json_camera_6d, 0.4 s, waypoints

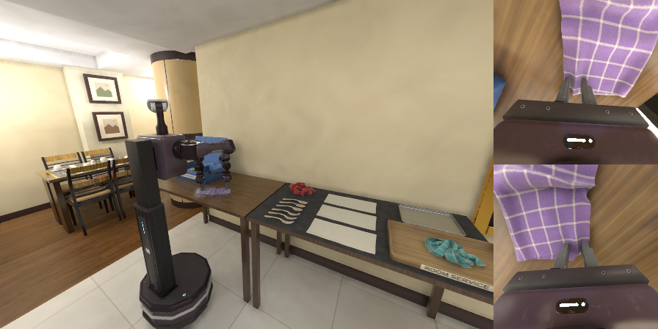R -183 210 1684, -2 97 25, -24 -25 94, 25. L -395 219 1671, 8 96 26, -4 26 -96, 20. Base. Camera 656, -3 -96 -26
{"right": {"position": [-0.183, 0.210, 1.684], "rotation": [-0.971, 0.037, -0.237, -0.239, -0.246, 0.939], "gripper": 0.025}, "left": {"position": [-0.395, 0.219, 1.671], "rotation": [0.996, -0.072, -0.057, -0.037, 0.261, -0.965], "gripper": 0.020}, "base": [0.000, 0.000, 0.000]}

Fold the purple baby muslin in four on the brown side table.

{"right": {"position": [-0.183, 0.211, 1.684], "rotation": [-0.971, 0.035, -0.238, -0.239, -0.248, 0.939], "gripper": 0.021}, "left": {"position": [-0.396, 0.221, 1.673], "rotation": [0.996, -0.070, -0.057, -0.037, 0.268, -0.963], "gripper": 0.023}, "base": [0.000, 0.000, 0.000]}
